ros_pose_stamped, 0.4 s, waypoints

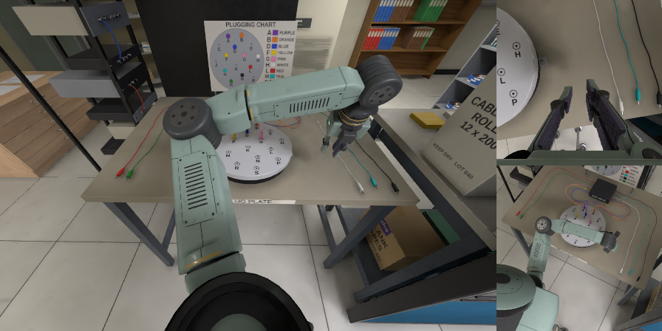R 642 -318 938, 32 -11 -94, -30 -96 1, 24. Base. Camera 237 -10 1303, 70 -9 -71, -12 -99 0
pose: {position: {x: 0.6416, y: -0.3177, z: 0.9376}, orientation: {x: 0.974, y: -0.147, z: 0.171, w: 0.029}}
gripper: {position: 0.0240}
base: {forward: 0.0000, left: 0.0000, turn_left: 0.000}

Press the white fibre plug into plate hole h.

pose: {position: {x: 0.5796, y: -0.4186, z: 0.9115}, orientation: {x: 0.996, y: -0.071, z: -0.045, w: -0.002}}
